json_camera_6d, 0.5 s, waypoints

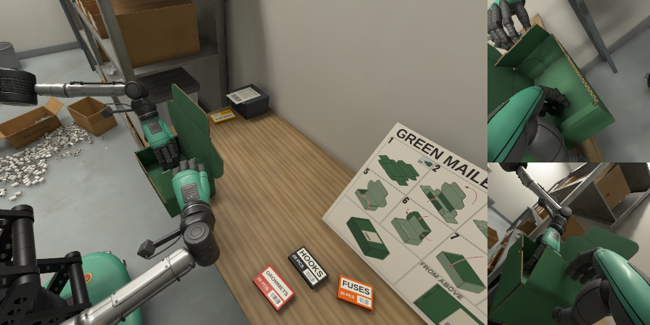R -142 60 634, -11 5 99, -31 -95 2, 53, tips 15 13 124, 21 81 125, 4 80 125, -12 81 121, -28 83 109. L -267 -9 811, -1 69 73, -57 -60 56, 81, tips 15 1 124, 21 -94 125, 4 -95 125, -13 -94 122, -27 -95 107. Base. Camera 1394, 1 -70 -72
{"right": {"position": [-0.142, 0.060, 0.634], "rotation": [-0.944, 0.304, -0.126, -0.308, -0.951, 0.015], "gripper": 0.053, "thumb": [0.015, 0.013, 0.124], "index": [0.021, 0.081, 0.125], "middle": [0.004, 0.080, 0.125], "ring": [-0.012, 0.081, 0.121], "little": [-0.028, 0.083, 0.109]}, "left": {"position": [-0.267, -0.009, 0.811], "rotation": [-0.823, 0.410, -0.394, -0.569, -0.600, 0.563], "gripper": 0.081, "thumb": [0.015, 0.001, 0.124], "index": [0.021, -0.094, 0.125], "middle": [0.004, -0.095, 0.125], "ring": [-0.013, -0.094, 0.122], "little": [-0.027, -0.095, 0.107]}, "base": [0.000, 0.000, 0.000]}

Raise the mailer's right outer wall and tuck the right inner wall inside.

{"right": {"position": [-0.139, 0.064, 0.667], "rotation": [-0.868, 0.441, -0.228, -0.448, -0.894, -0.025], "gripper": 0.054, "thumb": [0.015, 0.013, 0.124], "index": [0.020, 0.082, 0.125], "middle": [0.004, 0.080, 0.126], "ring": [-0.012, 0.081, 0.121], "little": [-0.028, 0.083, 0.109]}, "left": {"position": [-0.268, -0.001, 0.819], "rotation": [-0.822, 0.402, -0.403, -0.568, -0.622, 0.539], "gripper": 0.086, "thumb": [0.015, 0.001, 0.124], "index": [0.021, -0.094, 0.125], "middle": [0.002, -0.105, 0.126], "ring": [-0.013, -0.094, 0.122], "little": [-0.027, -0.095, 0.107]}, "base": [0.000, 0.000, 0.000]}
